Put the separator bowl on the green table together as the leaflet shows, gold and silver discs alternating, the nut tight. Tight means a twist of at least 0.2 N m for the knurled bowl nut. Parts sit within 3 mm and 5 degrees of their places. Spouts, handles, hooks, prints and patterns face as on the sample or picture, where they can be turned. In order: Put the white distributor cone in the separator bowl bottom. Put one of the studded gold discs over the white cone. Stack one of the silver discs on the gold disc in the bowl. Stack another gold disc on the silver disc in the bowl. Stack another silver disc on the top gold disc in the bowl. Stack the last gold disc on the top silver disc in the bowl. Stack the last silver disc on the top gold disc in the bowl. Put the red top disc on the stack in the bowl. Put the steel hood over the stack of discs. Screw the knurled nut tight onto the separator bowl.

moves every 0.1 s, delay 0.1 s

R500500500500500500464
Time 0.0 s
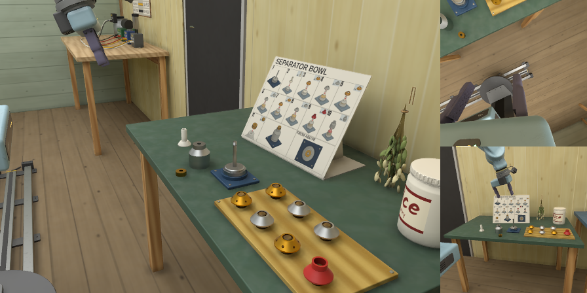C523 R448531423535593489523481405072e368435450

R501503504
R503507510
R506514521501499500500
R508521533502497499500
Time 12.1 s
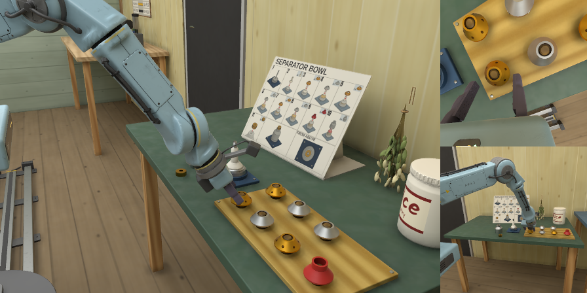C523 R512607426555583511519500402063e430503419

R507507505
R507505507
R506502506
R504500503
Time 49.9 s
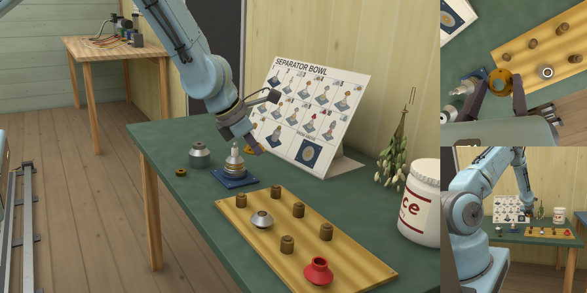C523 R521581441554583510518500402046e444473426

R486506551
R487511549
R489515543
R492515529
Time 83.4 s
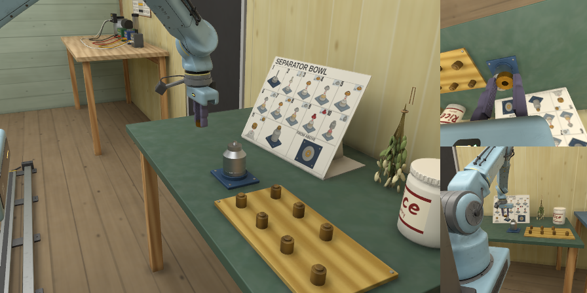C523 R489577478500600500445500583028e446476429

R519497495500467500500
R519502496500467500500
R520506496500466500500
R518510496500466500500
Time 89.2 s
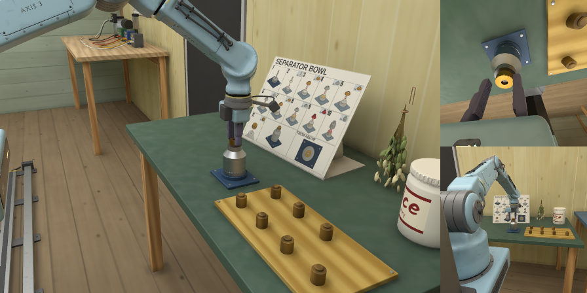C523 R512590471499600500537500407039e446495452

R503500499500493500500
R505501498500484500500
R505501500500474500500
R505501503500464500500
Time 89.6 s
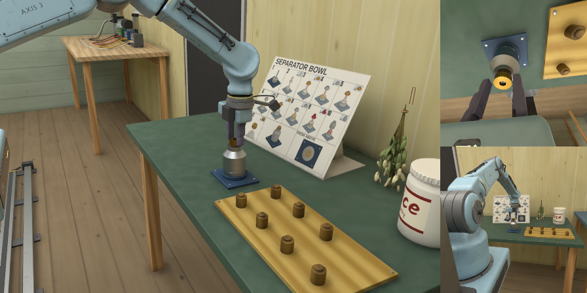C523 R513591471499600500557500418039e448496450

R505500505500456500500
R504500506500450500500
R503500507500448500500
R502500508500447500500
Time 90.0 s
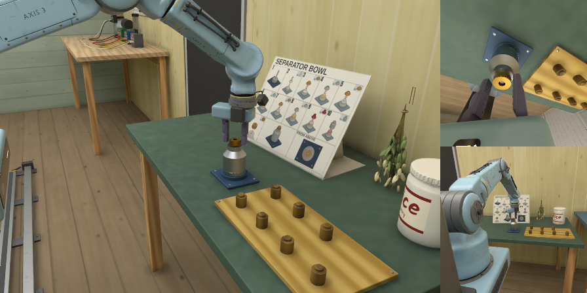C523 R515590473499600500597501477039e451497446

R500500508500448501500e507505489
R498500508500447501500e507504489
R497500507500447500500e505501491
R496500507500447500500
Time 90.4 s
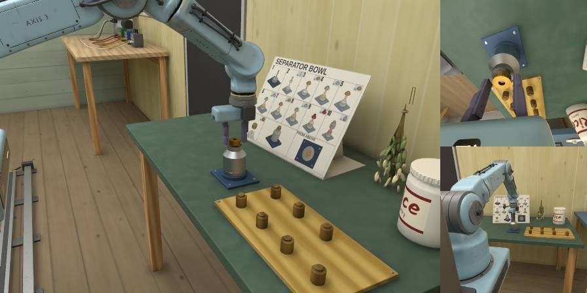C523 R515590476499600500585501553039e453499441

R494500506500447500500
R493500505500447500500
R492500503500447500500
R492500501500448500500
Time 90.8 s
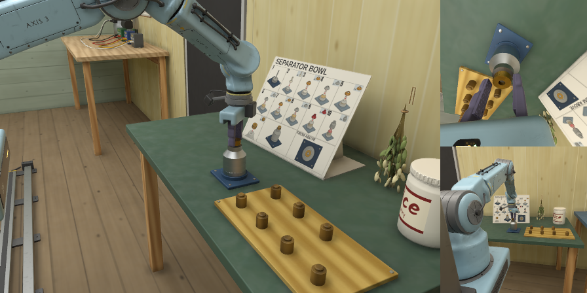C523 R512590479499600500521500598039e454498438

R492500499500448500500
R492499499500447500500
R492500497500447500500e504497484
R492500495500446500500e505498482
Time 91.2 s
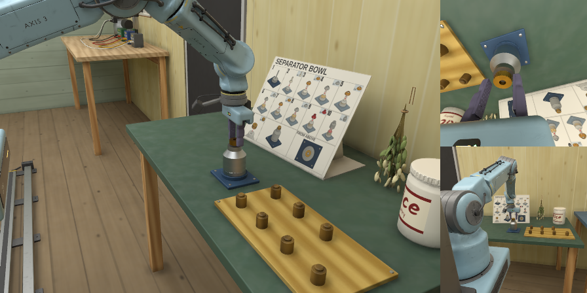C523 R508590478499600500445500583039e456496432

R494500493500447500500
R496500493500447501500
R497500492500448501500
R499501491500448500500
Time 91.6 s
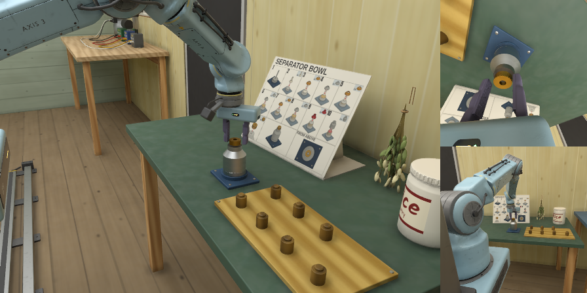C523 R506590475499600500402499518039e457496426

R500500492500453500500
R502500494500459500495
R503500497500470500500
R503500498500480500481
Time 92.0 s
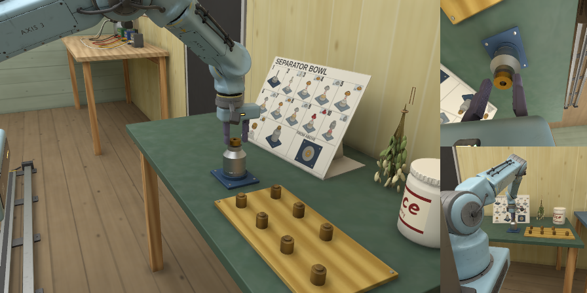C523 R507590472499600500409499459034e459497421

R503500499500489500500e503505495
R501500499
hold
hold
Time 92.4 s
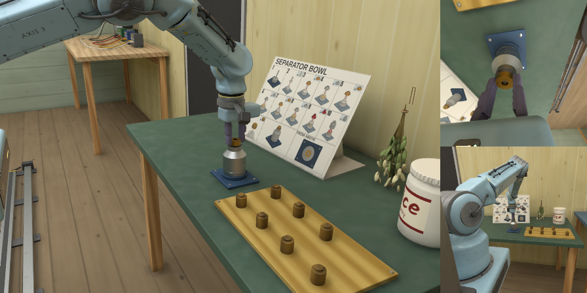C523 R508590472499600500414499450028e459498420

hold
R499500501500508500500
R499500502500517500500
R499500504500527500500
R499500505500536500500
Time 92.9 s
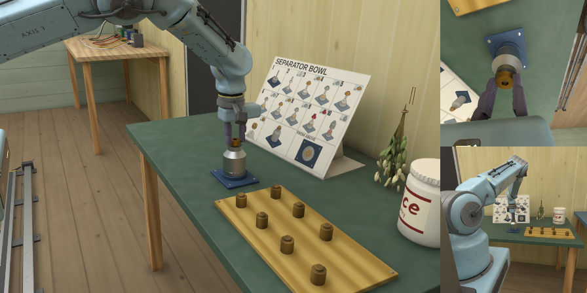C523 R507590473499600500406499465028e459497422

R500500506500545500500
R501500507500550500500
R503500507500552500500
R504500506500553500500
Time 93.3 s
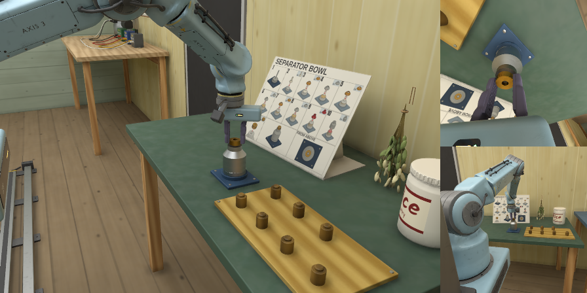C523 R507590475499600500405499532028e457496428

R505500506500553499500e497501512
R506500505500552499500
R507500504500552499500
R508500502500553499500
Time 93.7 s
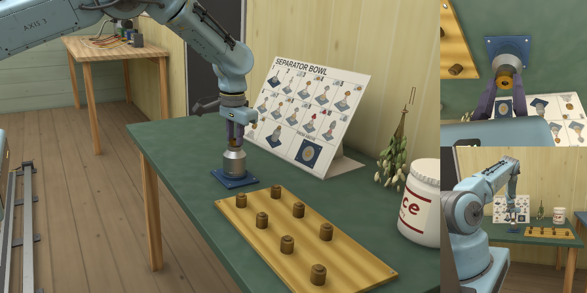C523 R509590477499600500457499590028e456497433

R508500501500552499500
R508500500500552500500
R508500498500552500500
R508500497499553499500
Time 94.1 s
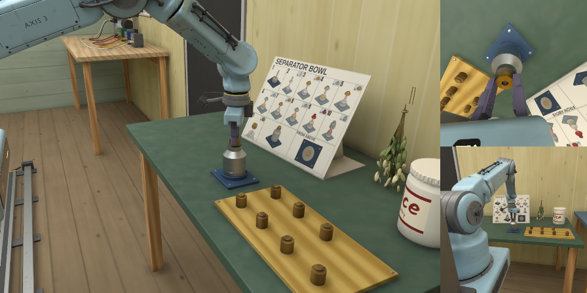C523 R511591478498600500534500594028e454497438

R507500496499553499500e497502508
R506500495499553500500
R505500494500552500500
R503500494500552500500
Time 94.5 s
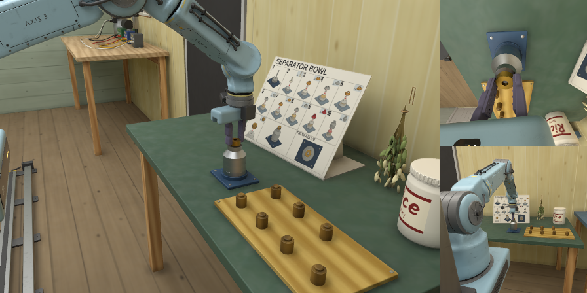C523 R514591476499600500591501542028e452498442

R502500493500553500500
R501500494500553500500
R499500494499553500500
R498500494499551500500
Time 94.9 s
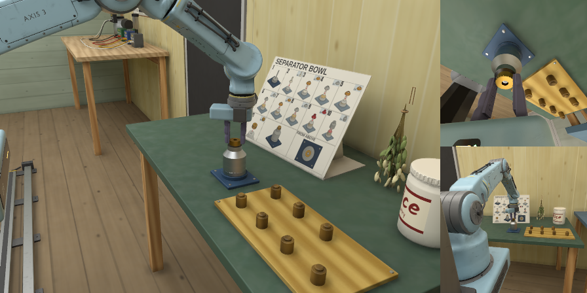C523 R514591473499600500594501465028e450497447

R498500496500547500500
R497500497500541499500e495496507
R498500498500531499500
R499500499500521500500
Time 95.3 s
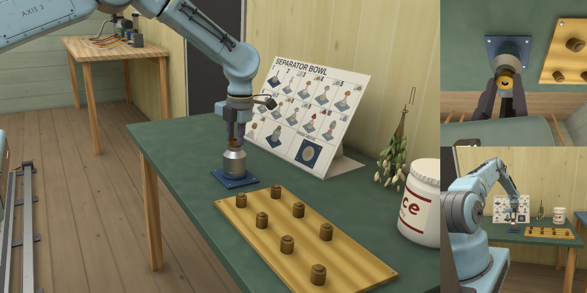C523 R512591471499600500552501415028e447495450

R500500500500511500500
hold
hold
R501500500500499500511
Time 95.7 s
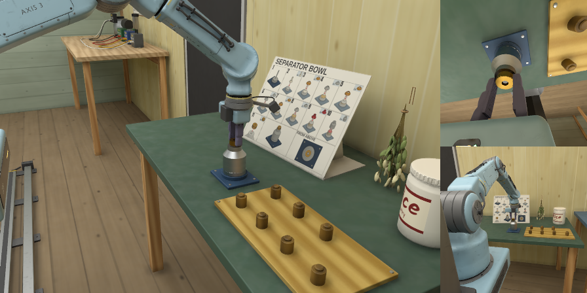C523 R512591471499600500539501408028e447495451

hold
hold
hold
R500500500500499500500
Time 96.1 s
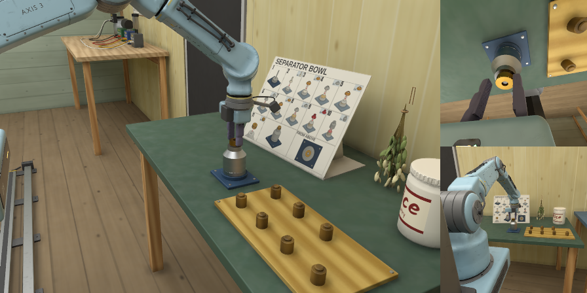C523 R512591471499600500540501408039e447496451

R501500499500493500500
R503500498500484500500
R505500499500473500500
R505500502500464500500
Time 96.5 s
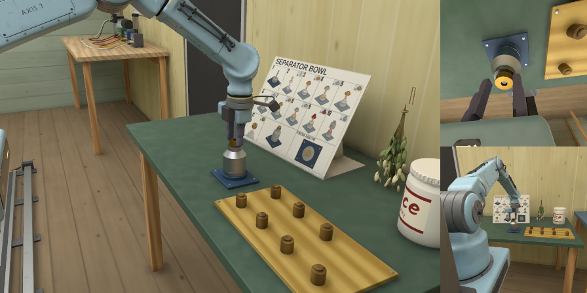C523 R513591471499600500555501416039e448496449

R504500505500456500500
R504501506500450500500
R503501508500448500500
R502500508500447500500
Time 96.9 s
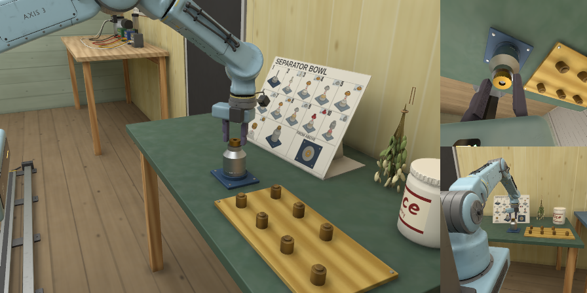C523 R515591473499600500595501470039e451498445

R500499509500447500500
R498500508500447500500
R496500508500447500500e505501489
R495500506500447500500
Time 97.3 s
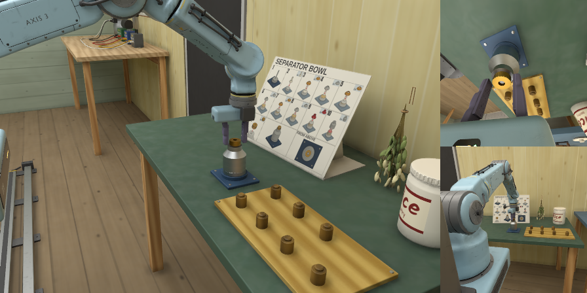C523 R515591477499600500588501547039e453499441

R494500505500446500500
R493500504500447500500
R492500503500447500500
R492500501500447501500
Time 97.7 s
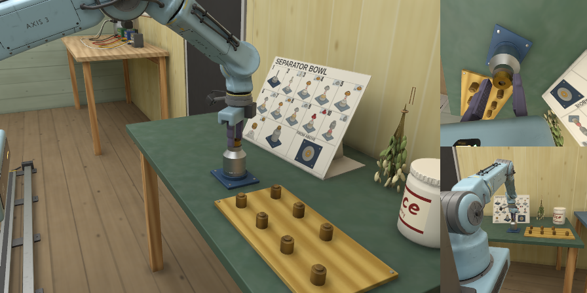C523 R512591479499600500528500596039e454498437

R491500500500447501500
R492500497500448500500
R493499496500447500500
R493500495500447500500e505498483
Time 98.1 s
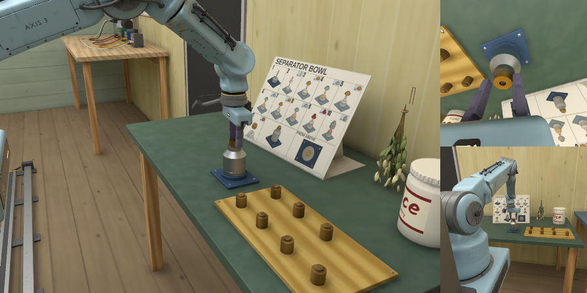C523 R508591478499600500450500587039e456496432

R494501494500448500500
R496500492500447500500
R497500492500447500500
R499500492500449500500
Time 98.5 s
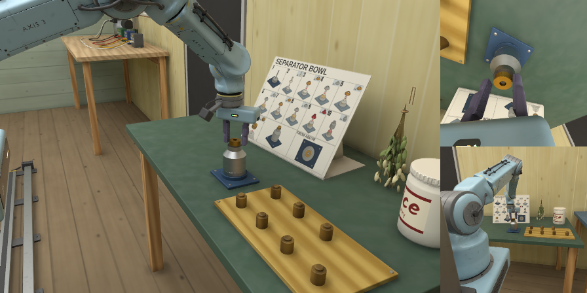C523 R506590475499600500403499524039e457496425

R501500493500453501500
R503500494500459501495
R503500496501469500500
R503500498501480500483
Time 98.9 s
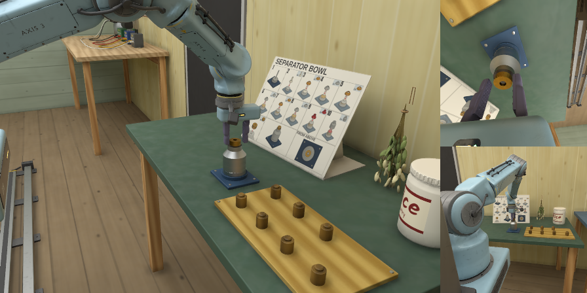C523 R507590472499600500409499459034e459497421

R502500499500490500500
Re502503498
hold
hold
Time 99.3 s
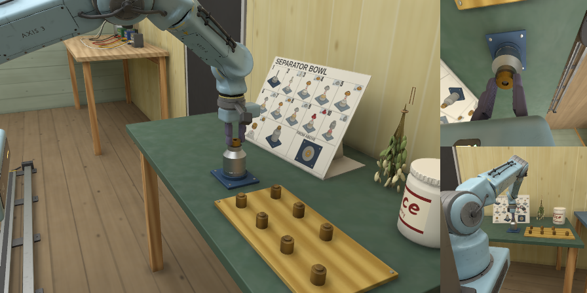C523 R508590472499600500415499447027e460498420

hold
R499500501500507500490
R499500502500516500500
R499500503500527500500
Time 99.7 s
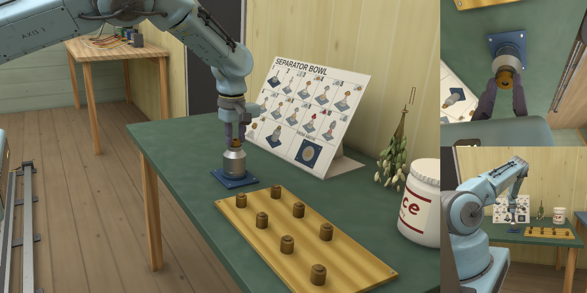C523 R508590472499600500412499453027e459498421

R499500505500537500500
R500500506500545500500
R501500507500550500500
R502500507500552500500
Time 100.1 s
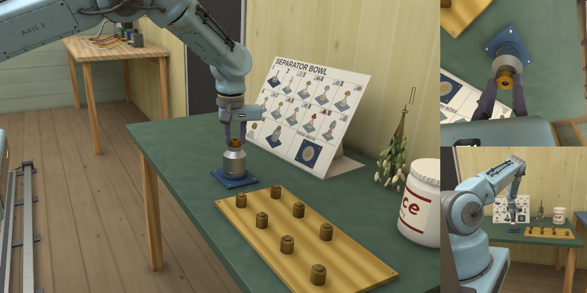C523 R507591474499600500400499510027e458496426

R504500507500553500500e497501513
R505500506500553500500e498503512
R507500505500552500500
R508500504500553500500
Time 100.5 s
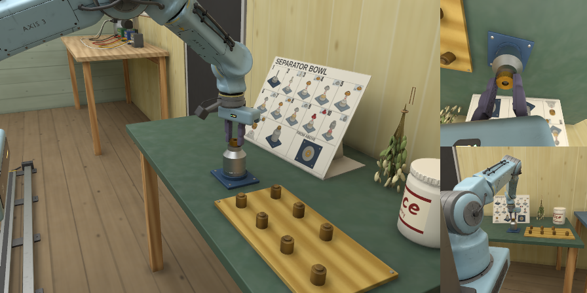C523 R508591477499600500437499577027e456497431

R508500503500553500500
R509500501500553499500
R509500500499553499500
R509500498499552499500
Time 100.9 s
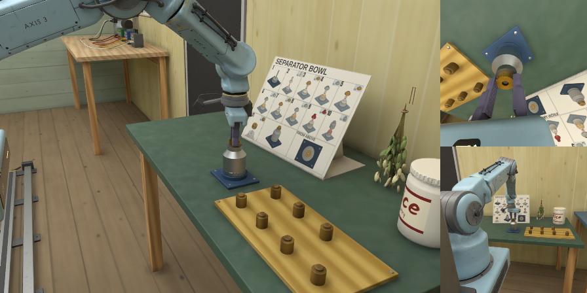C523 R510591478498600500511500599027e454497437

R508500497499552499500e498503508
R508500496499553499500e498502507
R507500494500553500500e497501509
R505500494499553500500e495500510
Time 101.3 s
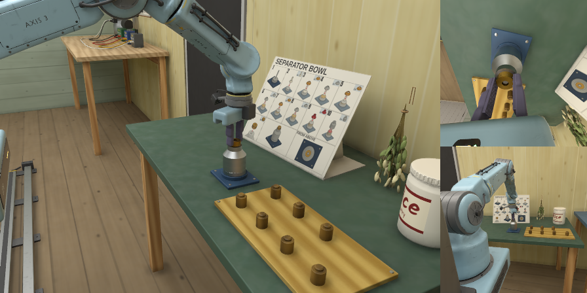C523 R513591477499600500578501562027e453498441

R504500493499553500500
R502500493499553500500
R501500492499553500500
R499500493499553500500
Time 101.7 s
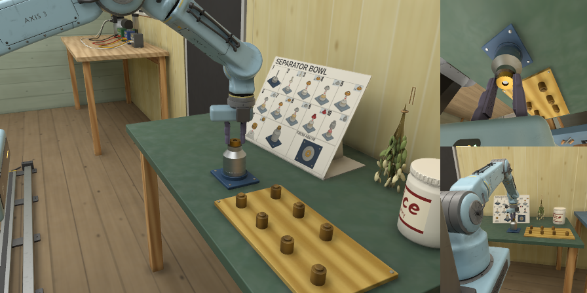C523 R514591474499600500599501487027e451497445

R498500493499551500500
R497500494500548500500
R497500496500541500500
R497500497499530500500
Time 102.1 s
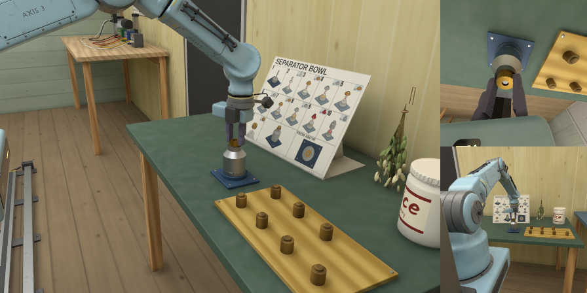C523 R513591472499600500565501424027e448496450

R498500498499520500500
R499500499500511500500
hold
hold
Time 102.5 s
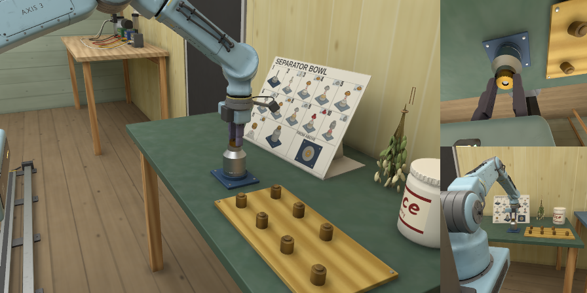C523 R512591471499600500543501410027e447496451

R500500500500500500511
hold
hold
hold
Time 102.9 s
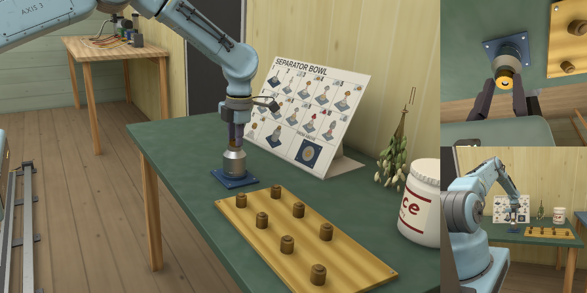C523 R512591471499600500543501409038e447496451

R500500500500498500500
R502500499500492500500
R504500498500485500500e505501491
R505500500500475500500e507502489
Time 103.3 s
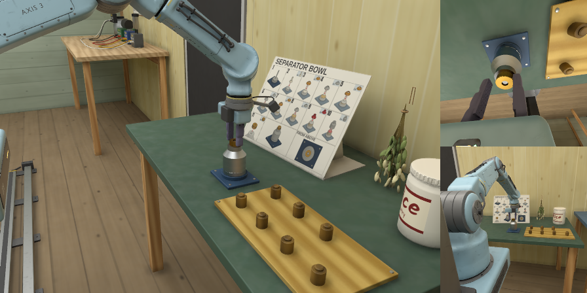C523 R513591471499600500550501413038e448496450

R505500502500465500500e507503490
R504500505500456500500e507504491
R504501506500451500500e507505490
R503500508500449500500e507505490
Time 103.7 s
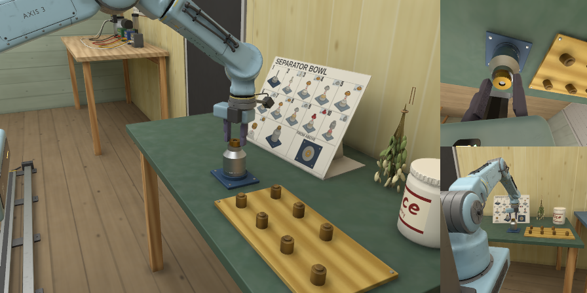C523 R515591472499600500589501454038e451498445

R501500508500448500500
R500499508500448500500
R498500508500449500500
R496500507500449500500
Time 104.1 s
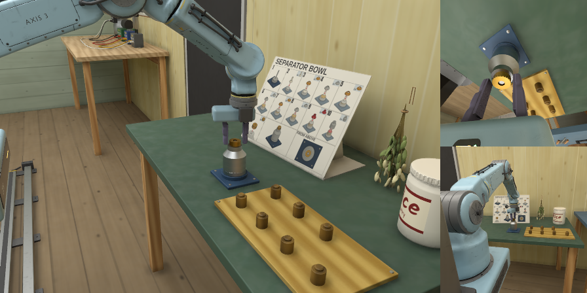C523 R515591476499600500595501530038e453499442

R495500506500448500500
R494500505500448500500
R493501504500448500500
R492500503500449500500e504498489
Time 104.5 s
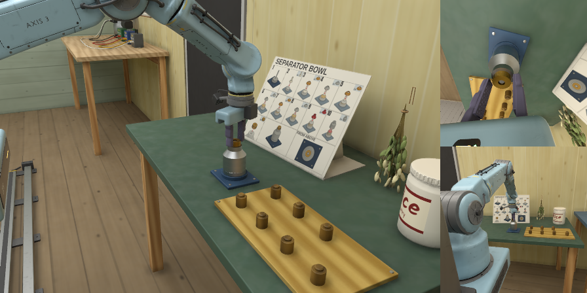C523 R513591478499600500546500589038e454498439

R492499501499449500500e504498488
R492500499500448500500
R492500498500448500500
R492500497500448500500
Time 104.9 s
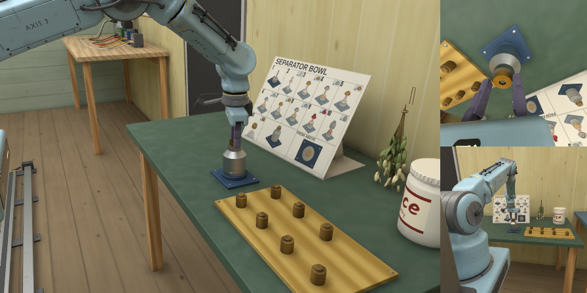C523 R509591478499600500470500595038e456497433

R493500496500448500500
R495500494500449500500
R496500492500449500500
R497500492500448500500
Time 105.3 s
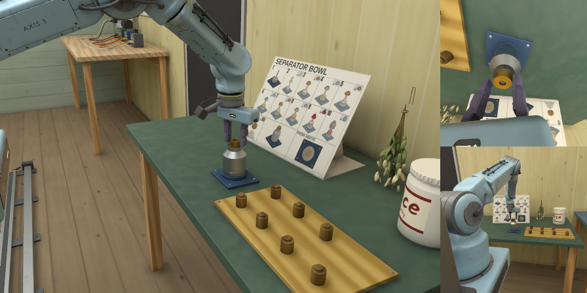C523 R507591476499600500412499547038e457496427

R498500492500448500500e506503482
R500501491500448501500
R502501491500449501500
R503500494500453500500
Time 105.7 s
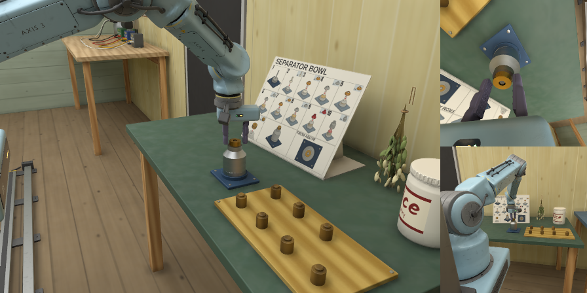C523 R506591473499600500404499471038e459498421

R504500495500460500495
R504500498500470500500
R504500499500480500491
R502500500500489500500
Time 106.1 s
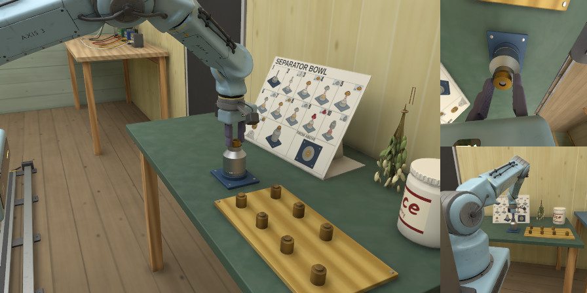C523 R508591471499600500433499426031e460499419

hold
R499500499500500500496
hold
hold
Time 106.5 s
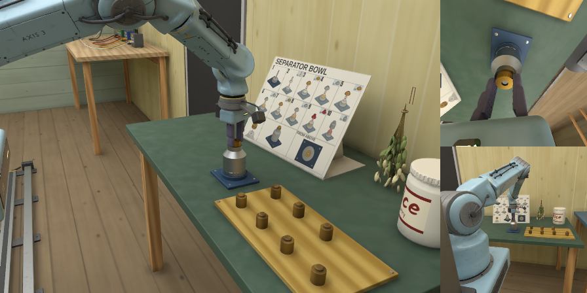C523 R509591471499600500438500421028e460500418

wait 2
R499500500500509501500
R498500502500518500500
R498500503500528500500
R498500504500538500500
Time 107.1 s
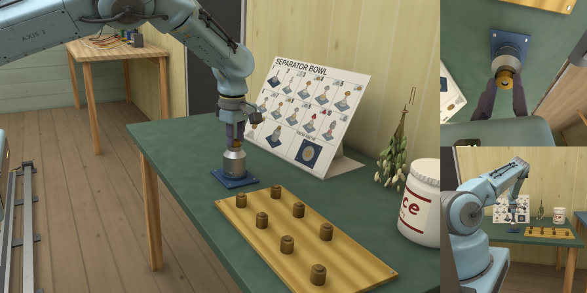C523 R508591472499600500425499434028e460499420

R498500506500546500500e493491519
R499500507500551500500e490489525
R500500507499553500500
R502500508499555500500
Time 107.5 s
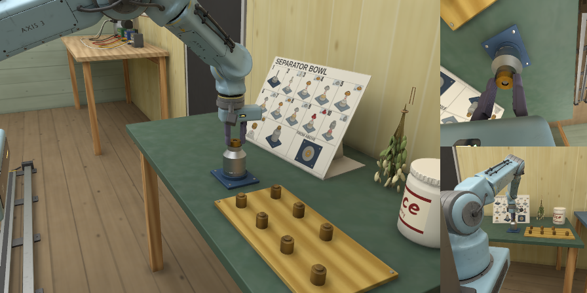C523 R507591474499600500400499498028e456495428

R504500507500555499500
R505500507500555499500
R506500506500555499500
R507500505500556499500
